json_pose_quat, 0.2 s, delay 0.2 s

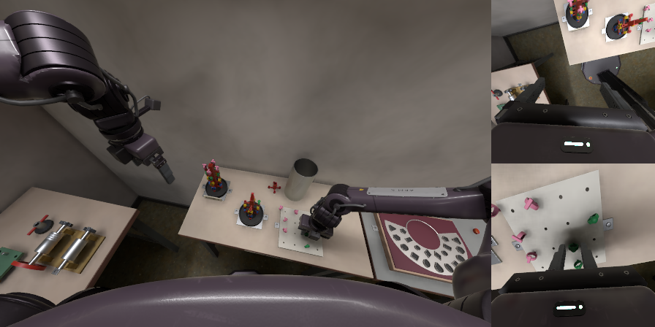R 321 -263 39, 0 0 -100, -36 -93 0, 29. L 394 240 404, 0 0 -100, -50 -87 0, 110. Base. Camera 131 -2 755, 62 -1 -78, -2 -100 0
{"right": {"position": [0.321, -0.263, 0.039], "rotation": [0.002, 0.983, -0.184, 0.000], "gripper": 0.029}, "left": {"position": [0.394, 0.240, 0.404], "rotation": [0.002, -0.966, 0.259, 0.001], "gripper": 0.110}, "base": [0.000, 0.000, 0.000]}

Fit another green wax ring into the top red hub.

{"right": {"position": [0.321, -0.264, 0.028], "rotation": [0.002, 0.983, -0.185, 0.000]}}
